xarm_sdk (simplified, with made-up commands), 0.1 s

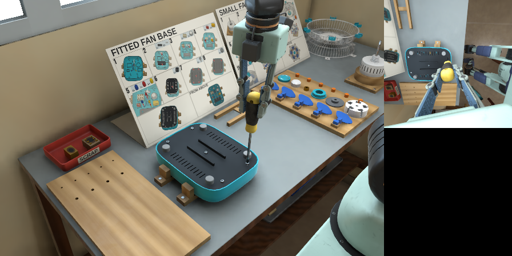R 371 -124 1020, 0 0 -100, -97 -23 0, 31. Base. Camera -25 461 1469, 57 -57 -59, -71 -70 -1
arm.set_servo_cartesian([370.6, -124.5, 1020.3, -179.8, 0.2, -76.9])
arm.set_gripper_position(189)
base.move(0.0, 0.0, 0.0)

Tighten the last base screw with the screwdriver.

arm.set_servo_cartesian([372.0, -124.5, 1018.2, -179.8, 0.2, -106.4])
arm.set_gripper_position(136)
base.move(-0.1, 0.1, 0.0)
